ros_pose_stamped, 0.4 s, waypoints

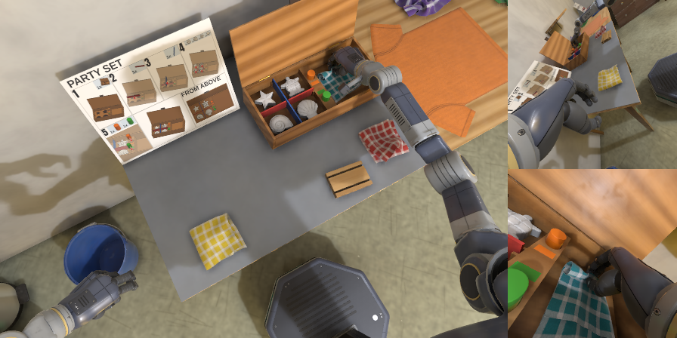R 770 -367 31, 34 -1 -94, 94 -2 34, 0, tips 16 42 122, 24 55 124, 6 55 124, -10 43 56, -22 42 51. L 416 464 174, 5 -13 -99, -30 94 -13, 29, tips 14 -25 124, 24 -69 125, 7 -69 125, -10 -40 66, -21 -39 59. Base. Camera 303 173 946, 29 -14 -95, -47 -88 -1
right_pose: {position: {x: 0.7701, y: -0.3673, z: 0.0314}, orientation: {x: 0.704, y: 0.690, z: 0.119, w: 0.124}}
right_gripper: {position: 0.0000}
right_thumb: {thumb_x: 0.0157, thumb_y: 0.0422, thumb_z: 0.1224}
right_index: {index_x: 0.0238, index_y: 0.0554, index_z: 0.1244}
right_middle: {middle_x: 0.0060, middle_y: 0.0548, middle_z: 0.1238}
right_ring: {ring_x: -0.0099, ring_y: 0.0428, ring_z: 0.0561}
right_little: {little_x: -0.0220, little_y: 0.0415, little_z: 0.0508}
left_pose: {position: {x: 0.4158, y: 0.4640, z: 0.1736}, orientation: {x: -0.155, y: 0.986, z: -0.066, w: 0.014}}
left_gripper: {position: 0.0290}
left_thumb: {thumb_x: 0.0144, thumb_y: -0.0251, thumb_z: 0.1239}
left_index: {index_x: 0.0236, index_y: -0.0693, index_z: 0.1252}
left_middle: {middle_x: 0.0067, middle_y: -0.0689, middle_z: 0.1249}
left_ring: {ring_x: -0.0099, ring_y: -0.0400, ring_z: 0.0662}
left_little: {little_x: -0.0213, little_y: -0.0388, little_z: 0.0593}
base: {forward: 0.0000, left: 0.0000, turn_left: 0.000}

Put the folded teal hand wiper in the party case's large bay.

right_pose: {position: {x: 0.7693, y: -0.3676, z: 0.0351}, orientation: {x: 0.704, y: 0.690, z: 0.119, w: 0.124}}
right_gripper: {position: 0.0081}
right_thumb: {thumb_x: 0.0155, thumb_y: 0.0338, thumb_z: 0.1242}
right_index: {index_x: 0.0238, index_y: 0.0604, index_z: 0.1254}
right_middle: {middle_x: 0.0060, middle_y: 0.0608, middle_z: 0.1248}
right_ring: {ring_x: -0.0099, ring_y: 0.0407, ring_z: 0.0618}
right_little: {little_x: -0.0210, little_y: 0.0394, little_z: 0.0564}
left_pose: {position: {x: 0.4158, y: 0.4639, z: 0.1736}, orientation: {x: -0.155, y: 0.986, z: -0.066, w: 0.013}}
left_gripper: {position: 0.0291}
left_thumb: {thumb_x: 0.0145, thumb_y: -0.0249, thumb_z: 0.1240}
left_index: {index_x: 0.0236, index_y: -0.0694, index_z: 0.1251}
left_middle: {middle_x: 0.0067, middle_y: -0.0681, middle_z: 0.1249}
left_ring: {ring_x: -0.0099, ring_y: -0.0400, ring_z: 0.0664}
left_little: {little_x: -0.0211, little_y: -0.0388, little_z: 0.0593}
base: {forward: 0.0000, left: 0.0001, turn_left: 0.000}
